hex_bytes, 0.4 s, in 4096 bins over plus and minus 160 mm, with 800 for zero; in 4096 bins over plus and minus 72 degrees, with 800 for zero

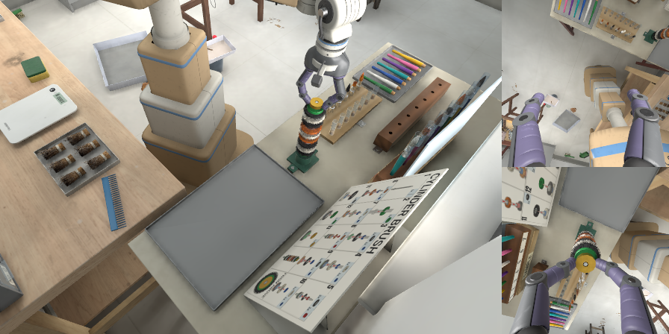R 160 559 557, 0 100 0, -90 0 44, 26, tips 0 -21 146, 0 21 147. L 198 254 1037, 0 100 0, -37 0 -93, 126, tips 0 75 146, 0 -74 147. Base. Camera 804, 0 83 55, 100 -1 0

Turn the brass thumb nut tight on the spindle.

7F88077FA800800800B1080079980A80086E80E800800800800800800000800800800800800800800800800
